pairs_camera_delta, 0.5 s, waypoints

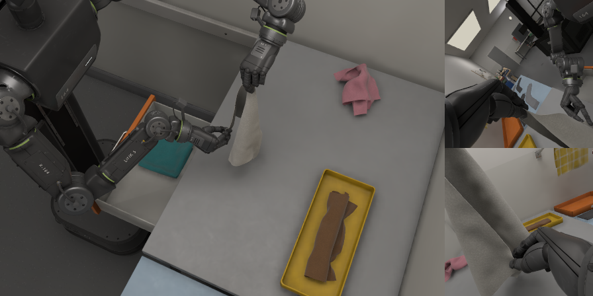R 13 -44 1326, 71 -24 66, 59 71 -38, 0, tips 13 30 106, 20 41 105, 7 40 106, -8 35 48, -18 34 43. L 66 -147 1119, -4 71 71, 63 -53 57, 0, tips 12 -34 106, 21 -41 105, 5 -42 107, -9 -36 47, -18 -35 43. Base. Camera 2172, -1 -47 -88

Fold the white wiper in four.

R: position x=-31 y=+15 z=-22 rotation rx=-2.3 ry=-4.6 rz=-3.0 grip=+1 thumb thumb_x=+1 thumb_y=+15 thumb_z=-5 index index_x=-2 index_y=-5 index_z=-2 middle middle_x=-2 middle_y=-7 middle_z=-4 ring ring_x=-1 ring_y=+1 ring_z=-1 little little_x=+0 little_y=+0 little_z=+0 | L: position x=-5 y=-7 z=+7 rotation rx=+3.2 ry=-8.4 rz=-17.5 thumb thumb_x=+2 thumb_y=-16 thumb_z=-5 index index_x=-3 index_y=+7 index_z=-3 middle middle_x=+0 middle_y=+9 middle_z=-4 ring ring_x=+0 ring_y=+0 ring_z=+0 little little_x=+0 little_y=+0 little_z=+0 | base forward=+0 left=+0 turn_left=+0.0
